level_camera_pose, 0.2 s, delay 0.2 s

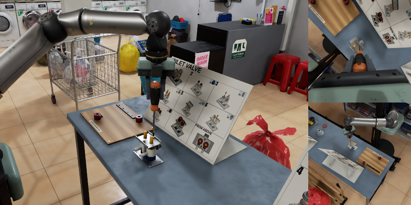R 13 352 803, 0 100 0, 100 0 3, 32. Base. Camera 582, 1 43 90, 100 -3 0
R503588451500600500600500503032 B500500500

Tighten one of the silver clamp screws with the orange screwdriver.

R503588451499600500556500583026
